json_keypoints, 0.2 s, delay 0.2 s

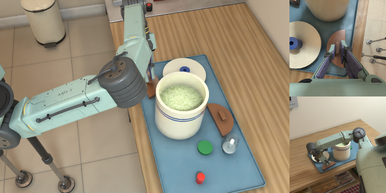R 557 349 51, 27 -42 -86, -84 -55 0, 14. Camera 691 -310 853, -13 57 -81, 98 21 -1
{"arm": {"points": [523.6, 399.1, 154.5, 570.6, 357.8, 50.8, 542.5, 339.3, 50.8]}}

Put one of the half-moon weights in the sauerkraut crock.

{"arm": {"points": [517.6, 397.8, 202.9, 562.9, 356.9, 99.0, 547.1, 344.3, 99.1]}}
